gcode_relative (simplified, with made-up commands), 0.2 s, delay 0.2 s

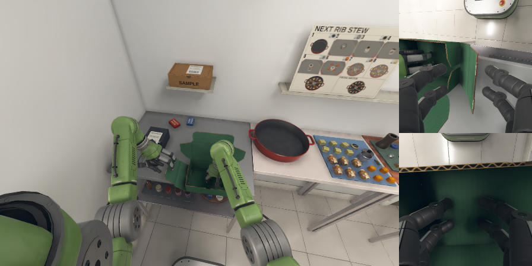R 490 -6 18, 1 0 -100, -2 100 0, 35, tips 18 -26 147, 18 26 146, -18 26 147, -18 -26 147. L 458 232 138, -1 -47 -88, -5 88 -47, 54, tips 18 35 147, 18 -35 147, -18 -35 147, -18 35 147. Base. Camera 107 15 754, 68 12 -72, 18 -98 0

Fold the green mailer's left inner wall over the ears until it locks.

T1 G91 G1 X0.0 Y0.0 Z0.0 A0.0 B0.0 C0.0 S50.2
T2 G91 G1 X1.0 Y5.3 Z0.5 A0.6 B-0.5 C0.0 S54.5
